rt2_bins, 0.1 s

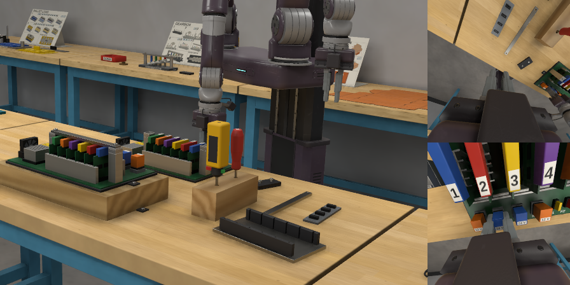R 266 80 908, 1 0 -100, 34 -94 0, 21. L 154 475 1135, 1 0 -100, 67 -75 0, 16. Base. Camera 1321 1680 1415, -54 -81 -24, -83 55 4

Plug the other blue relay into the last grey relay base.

0 128 128 126 128 128 128 255 128 128 128 128 128 128 212 128 128 128
